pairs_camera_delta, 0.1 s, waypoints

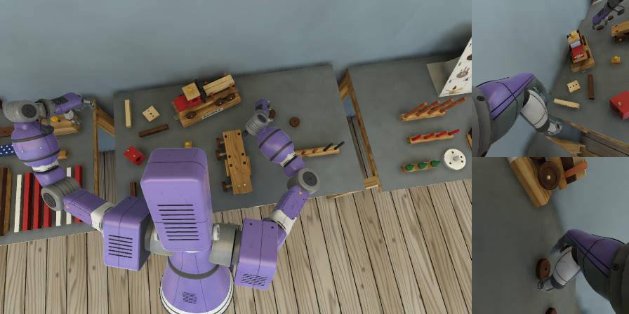R 151 -209 1241, 56 6 83, -26 -93 24, 41, tips 15 8 125, 15 86 126, 6 43 75, -10 40 66. L -579 -165 1018, 1 25 97, -60 77 -19, 38, tips 15 -10 124, 15 -82 125, 7 -43 74, -10 -40 66. Base. Camera 1181, 0 -25 -97

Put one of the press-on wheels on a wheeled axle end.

R: position x=+9 y=+1 z=+13 rotation rx=+0.1 ry=-0.5 rz=+0.1 grip=+1 thumb thumb_x=+0 thumb_y=+0 thumb_z=+0 index index_x=+0 index_y=+0 index_z=+0 middle middle_x=+0 middle_y=+0 middle_z=+0 ring ring_x=+0 ring_y=+0 ring_z=-2 | L: position x=+0 y=+0 z=+0 rotation rx=-0.4 ry=+0.1 rz=-0.1 grip=-1 thumb thumb_x=+0 thumb_y=+0 thumb_z=+0 index index_x=+0 index_y=+0 index_z=+0 middle middle_x=+0 middle_y=+0 middle_z=+0 ring ring_x=+0 ring_y=+0 ring_z=+0 | base forward=+0 left=+0 turn_left=+0.0
